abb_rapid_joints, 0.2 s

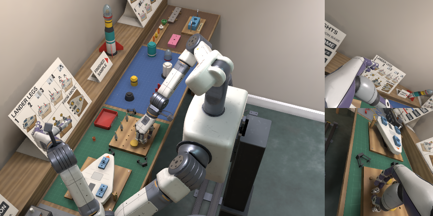R joints 75 61 -123 115 49 -17 13, 391 -193 868, 0 0 -100, 47 88 0, 22, tips 15 28 124, 24 65 125, 6 66 126, -10 40 66, -22 39 59. L joints 45 35 4 113 71 -86 86, 565 222 1358, 21 -94 -26, -93 -27 26, 96, tips 15 12 123, 21 -106 124, 4 -106 125, -13 -107 122, -28 -104 102. Torso joints 819. Camera -85 924 2364, 23 -65 -72, -94 -34 1
T_ROB_R: MoveAbsJ [75.3,61.0,-123.3,114.9,49.4,-16.9,12.7], vmax, fine, tool0;
T_ROB_R: g_MoveTo 22.3;
T_ROB_R: Set_thumb [15.4,28.2,123.9];
T_ROB_R: Set_index [23.8,65.4,125.2];
T_ROB_R: Set_middle [6.3,65.6,125.7];
T_ROB_R: Set_ring [-10.1,40.0,66.0];
T_ROB_R: Set_little [-21.6,39.4,59.1];
T_ROB_L: MoveAbsJ [45.0,35.4,4.3,112.7,70.6,-86.4,86.0], vmax, fine, tool0;
T_ROB_L: g_MoveTo 96.0;
T_ROB_L: Set_thumb [15.0,12.0,123.1];
T_ROB_L: Set_index [21.1,-105.6,124.2];
T_ROB_L: Set_middle [4.0,-106.2,125.3];
T_ROB_L: Set_ring [-12.6,-106.9,121.5];
T_ROB_L: Set_little [-28.2,-104.4,102.2];
Set_torso [818.9];

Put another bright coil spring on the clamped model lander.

T_ROB_R: MoveAbsJ [74.8,60.9,-123.0,114.6,48.9,-16.6,12.9], vmax, fine, tool0;
T_ROB_R: g_MoveTo 23.6;
T_ROB_R: Set_thumb [15.5,27.4,123.9];
T_ROB_R: Set_index [23.7,66.4,125.2];
T_ROB_R: Set_middle [6.3,65.6,124.7];
T_ROB_R: Set_ring [-10.3,40.8,65.7];
T_ROB_R: Set_little [-21.4,39.4,59.1];
